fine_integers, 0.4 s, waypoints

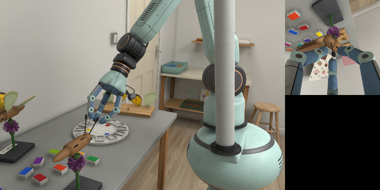R 251 375 1028, 7 61 -79, -66 62 42, 21, tips 0 -18 147, 16 10 147, -15 9 147. Base. Camera -196 882 1299, 48 -83 -29, -86 -51 4
25099,37487,102768,-9292,25615,8393,2059,0,-1814,14723,1638,963,14723,-1520,917,14676,0,0,0

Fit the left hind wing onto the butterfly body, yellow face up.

25077,36876,103567,-9292,25613,8395,3673,0,-2733,14624,2337,1394,14634,-2323,1310,14676,-1,-2,0
